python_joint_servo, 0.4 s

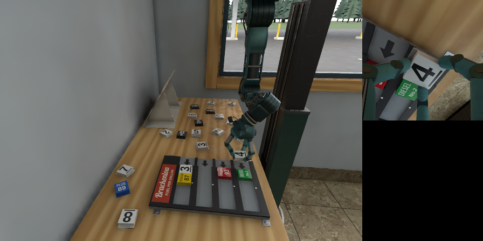R joints -93 -1 110 -42 -106 -101, 143 291 65, 0 0 -100, -100 0 0, 50, tips 0 -29 151, 31 18 152, -30 17 152. Torso joints 812. Base. Camera 297 976 573, 12 -88 -47, -99 -13 -1
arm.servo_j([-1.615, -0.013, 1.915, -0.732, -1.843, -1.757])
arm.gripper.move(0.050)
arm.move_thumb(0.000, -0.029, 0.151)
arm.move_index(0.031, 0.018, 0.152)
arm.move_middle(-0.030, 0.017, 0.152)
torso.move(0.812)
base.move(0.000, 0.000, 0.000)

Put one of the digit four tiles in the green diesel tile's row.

arm.gripper.move(0.035)
arm.move_thumb(0.000, -0.021, 0.148)
arm.move_index(0.014, 0.012, 0.146)
arm.move_middle(-0.013, 0.010, 0.147)
base.move(-0.001, 0.000, 0.003)
